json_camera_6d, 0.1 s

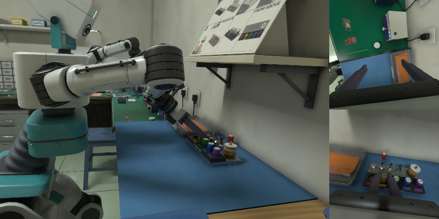R 146 97 851, 72 62 32, 23 22 -95, 24. L -82 -98 1160, 33 90 29, 92 -37 13, 128. Base. Camera 326, 4 -98 -21
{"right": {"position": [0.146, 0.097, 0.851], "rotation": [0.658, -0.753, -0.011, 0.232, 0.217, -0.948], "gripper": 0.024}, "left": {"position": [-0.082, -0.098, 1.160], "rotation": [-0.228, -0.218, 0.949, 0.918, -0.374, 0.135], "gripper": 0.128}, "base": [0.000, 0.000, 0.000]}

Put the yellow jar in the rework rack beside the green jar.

{"right": {"position": [0.145, 0.101, 0.852], "rotation": [0.658, -0.753, -0.011, 0.232, 0.217, -0.948], "gripper": 0.018}, "left": {"position": [-0.082, -0.098, 1.160], "rotation": [-0.228, -0.218, 0.949, 0.918, -0.374, 0.135], "gripper": 0.128}, "base": [0.000, 0.000, 0.000]}
